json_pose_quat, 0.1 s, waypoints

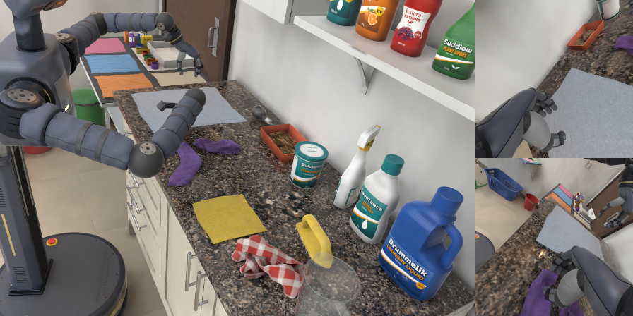R 479 61 766, 0 0 -100, -23 97 0, 35, tips 15 22 124, 21 71 125, 4 71 125, -13 72 122, -28 74 109. L 517 397 866, 0 0 -100, -100 8 0, 45, tips 15 -17 124, 21 -76 125, 4 -77 125, -13 -77 122, -28 -78 109. Base. Camera 434 -1147 1509, 18 81 -56, 98 -13 12
{"right": {"position": [0.479, 0.061, 0.766], "rotation": [0.003, -0.118, 0.993, 0.002], "gripper": 0.035, "thumb": [0.015, 0.022, 0.124], "index": [0.021, 0.071, 0.125], "middle": [0.004, 0.071, 0.125], "ring": [-0.013, 0.072, 0.122], "little": [-0.028, 0.074, 0.109]}, "left": {"position": [0.517, 0.397, 0.866], "rotation": [0.000, -0.678, 0.735, 0.002], "gripper": 0.045, "thumb": [0.015, -0.017, 0.124], "index": [0.021, -0.076, 0.125], "middle": [0.004, -0.077, 0.125], "ring": [-0.013, -0.077, 0.122], "little": [-0.028, -0.078, 0.109]}, "base": [0.000, 0.000, 0.000]}

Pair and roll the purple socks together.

{"right": {"position": [0.483, 0.059, 0.785], "rotation": [0.003, -0.050, 0.999, 0.006], "thumb": [0.015, 0.021, 0.124], "index": [0.021, 0.073, 0.125], "middle": [0.004, 0.072, 0.125], "ring": [-0.013, 0.072, 0.121]}, "left": {"position": [0.517, 0.397, 0.867], "rotation": [-0.001, -0.677, 0.736, 0.000], "gripper": 0.044, "ring": [-0.012, -0.076, 0.122]}}
